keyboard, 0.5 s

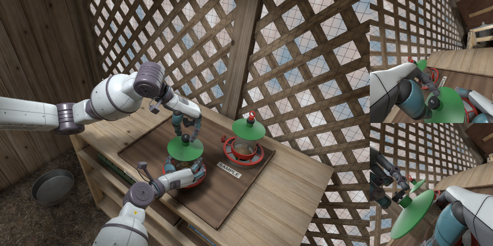R 13 720 633, 13 31 94, 99 0 -14, 92, tips 22 4 153, 29 120 157, 7 113 154. L 18 592 646, -1 100 0, -98 -1 -21, 7, tips 3 -37 153, 41 -73 156, 9 -56 87. Base. Camera 823, 1 64 77, 100 -2 0

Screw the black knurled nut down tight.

R> x15 L> x1 thumb 15 -7 -2 index -12 8 -2
